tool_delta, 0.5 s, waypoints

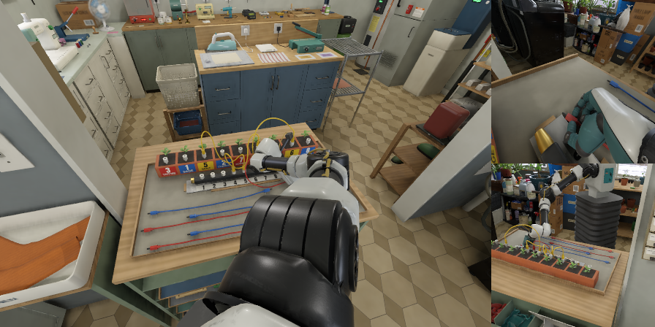R 227 691 595, 33 87 36, 67 5 -74, 3, tips 18 33 105, 18 59 108, 6 43 69, -9 40 62, -22 40 55. Base. Head -66 45. Camera 704, 0 71 70, 100 0 0

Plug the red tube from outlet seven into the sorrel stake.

R498523487489501520497t500503500i500495499m500500496r499502496l500501498 B500500500
